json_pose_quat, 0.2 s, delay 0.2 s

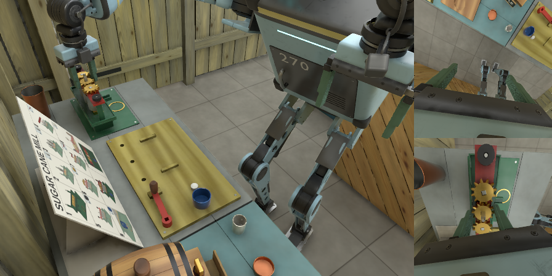R 519 -514 122, 0 0 -100, -100 -2 0, 47. L 386 206 316, 0 0 -100, 0 -100 0, 110. Base. Camera 876 307 641, -55 -49 -67, -68 73 2
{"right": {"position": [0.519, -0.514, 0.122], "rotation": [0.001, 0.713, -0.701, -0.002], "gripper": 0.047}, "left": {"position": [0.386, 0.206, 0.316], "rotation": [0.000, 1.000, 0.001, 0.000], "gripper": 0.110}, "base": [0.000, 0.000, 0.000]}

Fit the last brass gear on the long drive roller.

{"right": {"position": [0.519, -0.514, 0.121], "rotation": [0.001, 0.710, -0.704, -0.002], "gripper": 0.061}, "left": {"position": [0.386, 0.206, 0.315]}}
